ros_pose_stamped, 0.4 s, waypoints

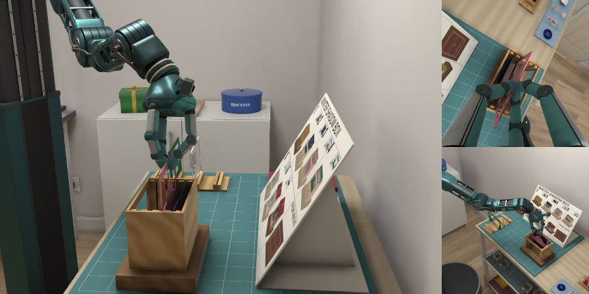R 635 -392 210, 15 -42 -90, -94 -34 0, 0, tips 0 -9 152, 5 3 150, -5 3 151. Camera 1097 -1142 503, -41 87 -29, 91 42 -1
pose: {position: {x: 0.6347, y: -0.3922, z: 0.2096}, orientation: {x: 0.796, y: -0.561, z: 0.185, w: 0.132}}
gripper: {position: 0.0000}
thumb: {thumb_x: 0.0000, thumb_y: -0.0088, thumb_z: 0.1517}
index: {index_x: 0.0054, index_y: 0.0031, index_z: 0.1501}
middle: {middle_x: -0.0048, middle_y: 0.0028, middle_z: 0.1513}

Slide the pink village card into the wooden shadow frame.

pose: {position: {x: 0.6357, y: -0.3917, z: 0.1618}, orientation: {x: 0.796, y: -0.561, z: 0.186, w: 0.132}}
gripper: {position: 0.0490}
thumb: {thumb_x: 0.0000, thumb_y: 0.0258, thumb_z: 0.1247}
index: {index_x: -0.0304, index_y: -0.0178, index_z: 0.1112}
middle: {middle_x: 0.0320, middle_y: -0.0181, middle_z: 0.1095}
